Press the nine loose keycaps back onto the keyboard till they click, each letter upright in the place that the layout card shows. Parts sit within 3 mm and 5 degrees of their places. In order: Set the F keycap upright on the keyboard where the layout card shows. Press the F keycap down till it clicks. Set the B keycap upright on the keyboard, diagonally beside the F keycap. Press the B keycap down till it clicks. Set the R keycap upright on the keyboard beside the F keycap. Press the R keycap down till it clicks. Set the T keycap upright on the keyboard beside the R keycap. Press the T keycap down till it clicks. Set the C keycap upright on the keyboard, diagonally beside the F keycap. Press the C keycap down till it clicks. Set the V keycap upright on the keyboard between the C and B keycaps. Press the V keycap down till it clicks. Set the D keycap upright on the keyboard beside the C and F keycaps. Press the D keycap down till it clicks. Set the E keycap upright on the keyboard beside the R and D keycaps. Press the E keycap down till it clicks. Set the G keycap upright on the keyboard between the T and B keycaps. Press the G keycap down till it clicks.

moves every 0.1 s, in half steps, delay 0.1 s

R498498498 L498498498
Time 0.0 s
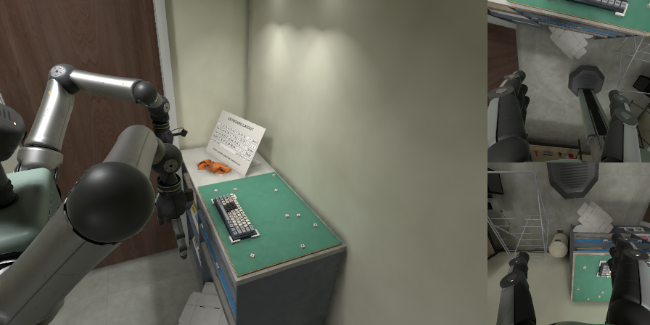C529 R456637397500600501454499589126t500425645i523574647m500574647r477574647e460554321 L428635489500600501546500411126t500576645i523426647m500426647r477426647e352556489

Ri500503499r500503499
Ri500511495r500511495
Ri500517491r500517491
Ri500519489r500519489
Ri500517489r500517489
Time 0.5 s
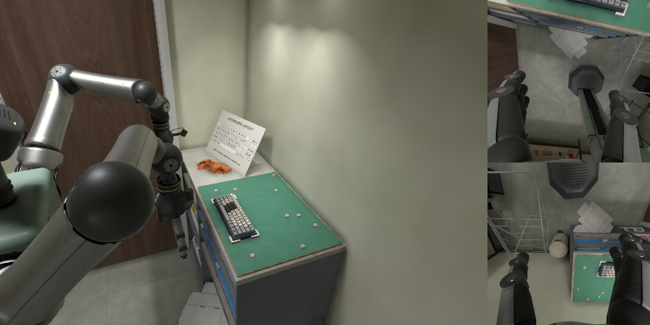C529 R456637397500600501454499589126t500425645i523588640m500574647r477588640e460554321 L428635489500600500546500411126t500576645i523426647m500426647r477426647e352556489

Ri500512491r500512491
Ri500509493r500509493
hold
hold
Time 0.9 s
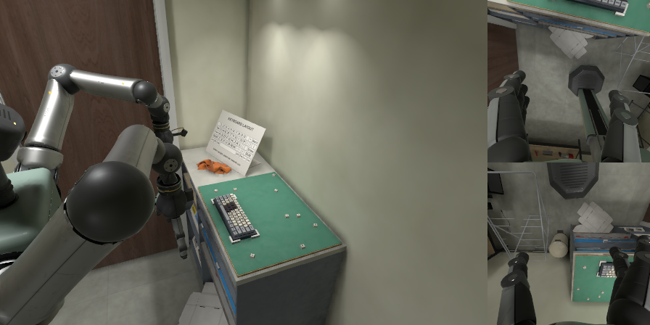C529 R456637397500600501454499589126t500424645i523602630m500574647r477602630e460554321 L428635489500600500546500411126t500576645i523426647m500426647r477426647e352556489

R500502502t500504500m500496500
R503508508t500507500m500493500
R503508510t500510500m500490500
Rt500511500m500490500
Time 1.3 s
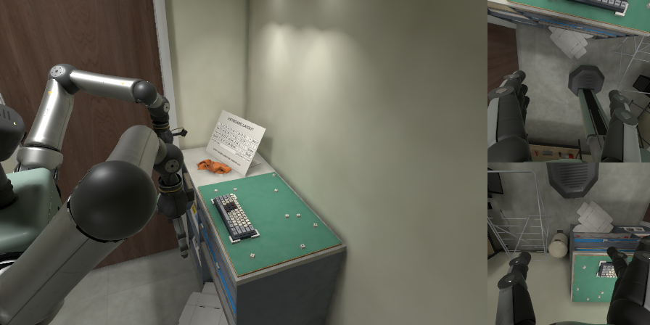C529 R456638399499600501454499589118t500431645i523603629m500567647r477603629e461555323 L428635489500600500546500411126t500576645i523426647m500426647r477426647e352556489

Rt500510500m500490500
Rt500508500m500489500
R498498496t500506499m500489499
Rt500506499m500489499
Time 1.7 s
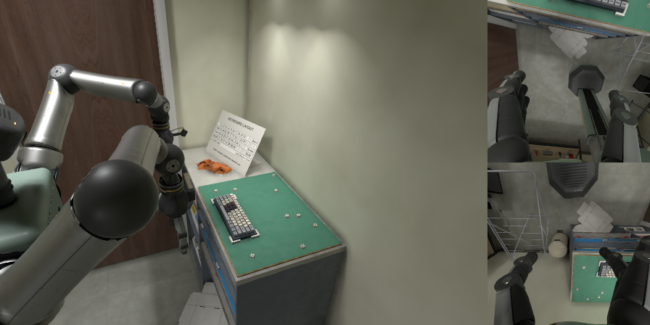C529 R456638399500600501454499589095t500441646i523603629m500554647r477603629e461555323 L428635489500600500546500411126t500576645i523426647m500426647r477426647e352556489

Rt500506500m500489499
R498498496t500507500m500489495
Rt500508500m500489490
Rt500509499m500489486
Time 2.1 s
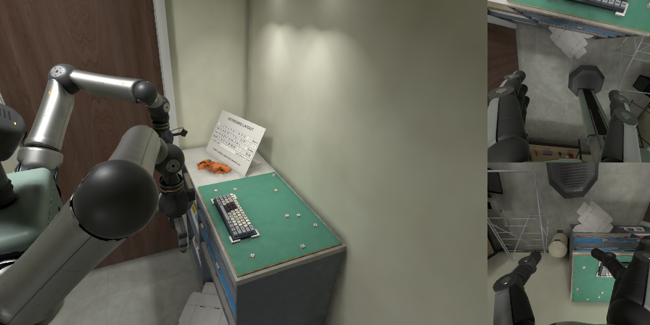C529 R456638399500600501454499589074t500447645i523603629m500539642r477603629e461555323 L428635489500600500546500411126t500576645i523426647m500426647r477426647e352556489

R498498496t500509497m500490489
Rt500509493m500490493
Rt500509491m500490498
Rt500510488m500490499
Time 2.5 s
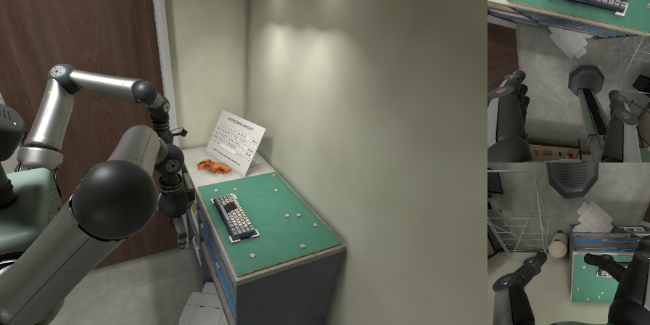C529 R456638399500600501454499589051t500459640i523603629m500527631r477603629e461555323 L428635489500600500546500411126t500576645i523426647m500426647r477426647e352556489

Rt500510489m500490500
Rt500510493m500495500
Rt500508496m500495500 L498494496
Rt500507499 L499484492502502496500
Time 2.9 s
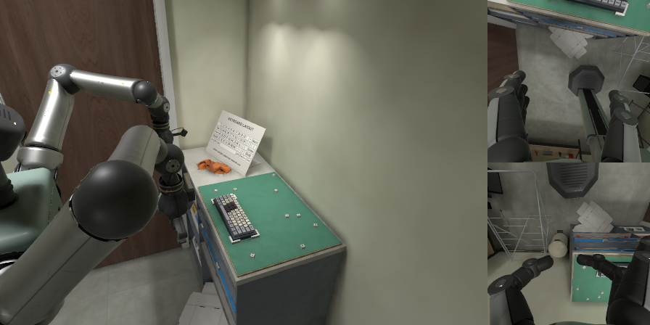C529 R456638399500600501454499589030t500470629i523603629m500519631r477603629e461555323 L428635489500600500546500411126t500576645i523426647m500426647r477426647e352556489

Rt500506500 L499470488505504492500
Rt500507501 L497458484507506491500
L496444480511508487500
Rt500505500 L494434473513510485500e464474471
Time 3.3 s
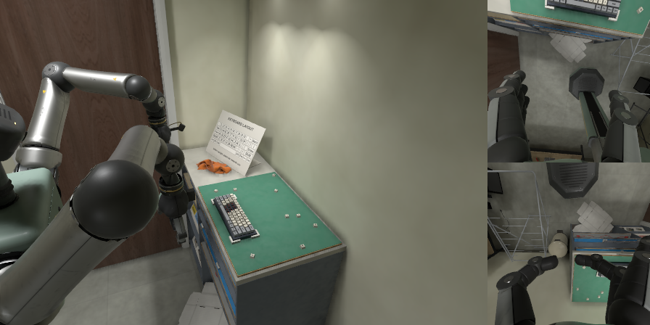C529 R456638399499600501454499589021t500477629i523603629m500516631r477603629e461555323 L428626486508600506542502409126t500576645i523426647m500426647r477426647e347553486

Rt500504500 L490426469513512483500e457472464
Rt500500499m500499499 L485418467516512481500e447474464
Rt500502498i500499501m500495498r500499501 L479414462520514479500e439478461
Rt500501500i500499500m500499500r500499500 L473414460522514480500e435482459
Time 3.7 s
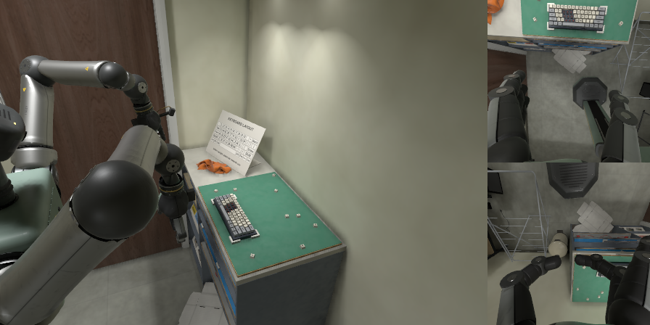C529 R456638399499600501454499589018t500480629i523603629m500515630r477603629e461555323 L425609480522596517534508406126t500576645i523426647m500426647r477426647e334548478

Rt500501500m500499500 L467414457524514478500e431486454
Rt500502500i500501499m500502501r500501499 L461418457524512478500e427490454
Rt500502500i500504496r500504496 L459426459524510480500e429496456
Ri500504496r500504496 L457432458524510480500e431504456
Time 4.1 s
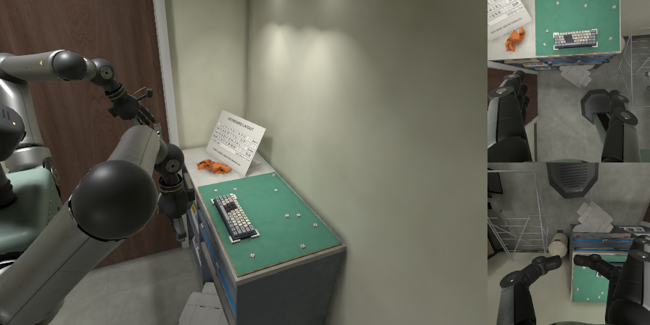C529 R456638399499600501454499589016t500481629i523600632m500515630r477600632e461555323 L417591471540586531528521406126t500576645i523426647m500426647r477426647e318546468

Ri500504497r500504497 L457440460524510482500e433510459
Ri500502498r500502498 L457446464523508484500e437512459
Ri500503497r500503497 L457456466523506484500e443514463
Ri500501499r500501499 L460466471519504485500e450518470
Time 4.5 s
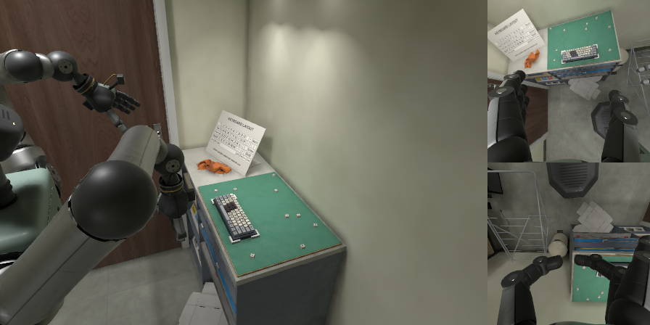C529 R456638399499600501454499589015t500482629i523602630m500515630r477602630e461555323 L408580464553573543526534410126t500576645i523426647m500426647r477426647e303549460

L468472477515502489500e460516475
L473478482513502491500e470514480
L481484486511502493500e477510484
L487490491506502496500
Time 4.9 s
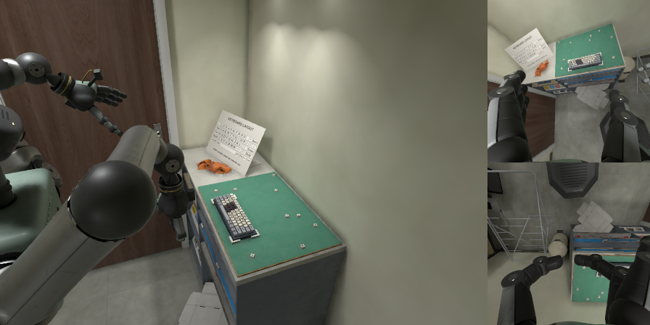C529 R456638399499600501454499589015t500482629i523603629m500515630r477603629e461555323 L403575460559564549527541413126t500576645i523426647m500426647r477426647e295553455

hold
hold
hold
L498498496
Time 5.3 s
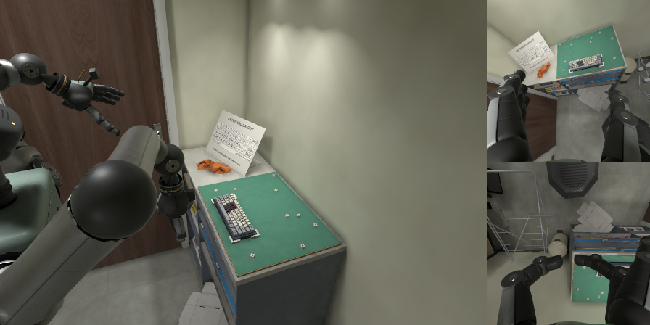C529 R456638399499600501454499589015t500482629i523603629m500515630r477603629e461555323 L402574460560564549527542413126t500576645i523426647m500426647r477426647e295553455

L498496496
R498488498e500490500 L498488498e500490498
R498474498e500474500 L498474498e500474500
R498460498e500462500 L496460496e502460500
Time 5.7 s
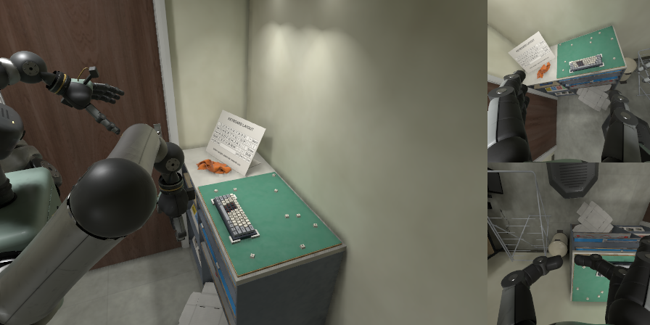C529 R456636399499600501454499589015t500482629i523603629m500515630r477603629e461552323 L402571460559564549527542413126t500576645i523426647m500426647r477426647e294550454

R498448498e498456500 L496450496e502454498
R498448498e496456500 L498448498e502456496
R498454498e498458500 L498454498e502458498
R498460498e500460500 L498458498e502458500
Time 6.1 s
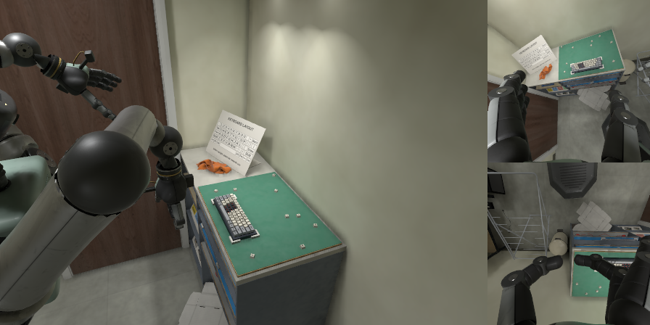C529 R456625399500600501454499589015t500482629i523603629m500515630r477603629e460542323 L402561460559564549527542413126t500576645i523426647m500426647r477426647e295541454

R498460498e502460500 L498460498e502458500
R500458498e502458500 L498458498e500458500
R498458498e502460500 L498458498e500458500
R498464498e504462502 L498464498e502460504
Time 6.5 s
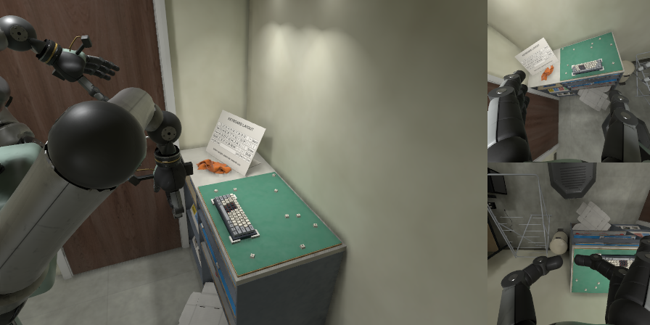C529 R456616399499600501454499589015t500482629i523603629m500515630r477603629e460533323 L402552460559564549527542413126t500576645i523426647m500426647r477426647e295532453

R498480498e506472502 L498478498e502468506
Le502486504
R498498498
hold
